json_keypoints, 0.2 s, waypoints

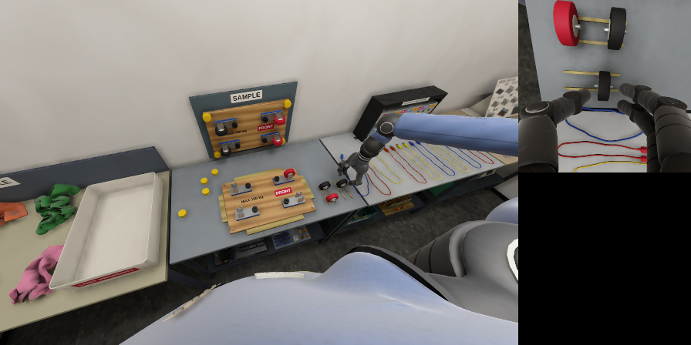R 564 -607 92, 7 0 -100, 99 7 7, 43, tips 0 -33 177, 15 32 178, -15 32 178. Camera 128 -27 856, 60 -13 -79, -22 -98 -1
{"arm": {"points": [554.9, -607.7, 211.4, 532.4, -609.8, 89.5, 594.9, -605.1, 94.0], "thumb": [0.0, -33.4, 176.6], "index": [15.2, 32.0, 177.8], "middle": [-15.2, 32.0, 178.1]}}

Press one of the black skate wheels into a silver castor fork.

{"arm": {"points": [555.5, -606.4, 201.3, 538.5, -608.0, 79.5, 591.8, -604.7, 83.8], "thumb": [0.0, -23.4, 173.6], "index": [15.2, 25.0, 176.3], "middle": [-15.2, 24.0, 176.1]}}
